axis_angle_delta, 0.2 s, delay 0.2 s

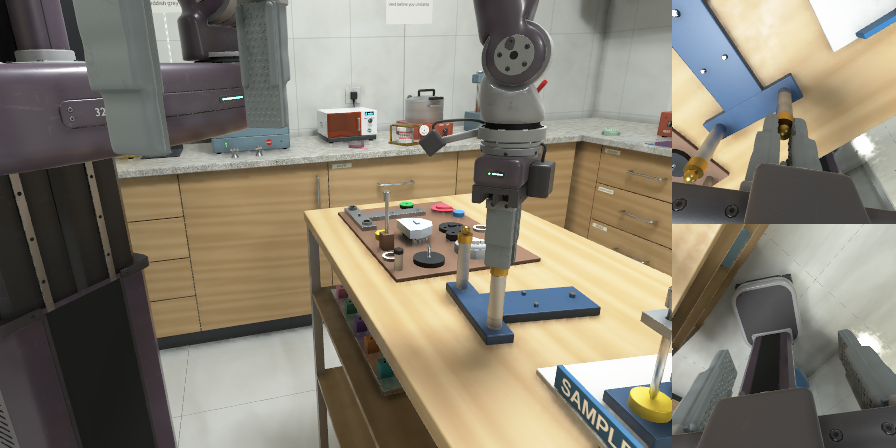R 316 -152 1165, 0 0 -100, 0 -100 0, 94. L 447 173 973, 1 0 -100, -16 -99 0, 12. Base. Camera 489 -351 1187, -42 85 -33, 90 44 -3

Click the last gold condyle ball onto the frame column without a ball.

right position: 0.0 0.0 0.0; rotation: -0.08 -1.00 -0.04 0.1
left position: -0.1 0.0 -0.5; rotation: 0.84 -0.52 0.17 0.1; gripper: 0.0
base: 0.0 0.0 0.0
